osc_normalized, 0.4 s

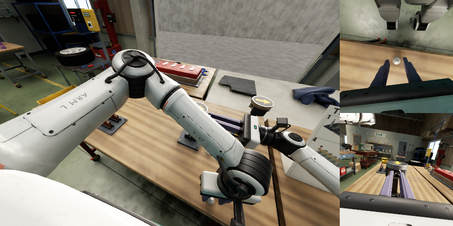R 507 -21 174, 13 99 0, 99 -13 0, 19. L 271 -84 26, 0 0 -100, -17 99 0, 44. Base. Head 19 44. Camera 148 27 508, 68 24 -69, 33 -94 0

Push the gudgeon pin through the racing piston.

[0.006, 0.050, -0.001, 0.000, 0.000, 0.000, 1.00, 0.000, 0.000, 0.000, 0.000, 0.000, 0.000, 0.32, 0.000, 0.000, 0.000, 0.000, 0.000]
